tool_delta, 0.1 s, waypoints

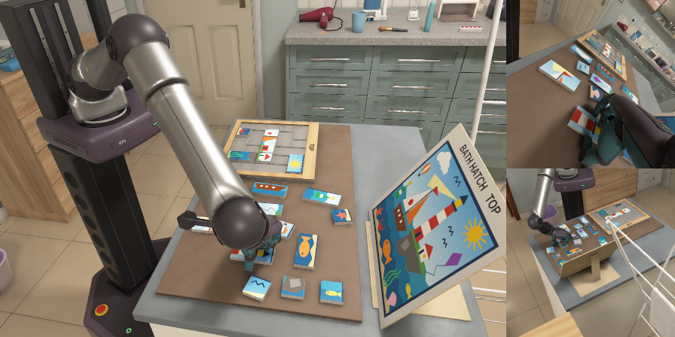R -29 572 489, 0 100 0, 23 0 97, 23, tips 17 20 106, 17 73 107, 7 43 74, -10 40 66, -21 39 60. Camera 579, -3 58 81, 100 5 0

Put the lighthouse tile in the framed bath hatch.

R501500501501499499498t500502500i500498500m500500499r500500498l500500499
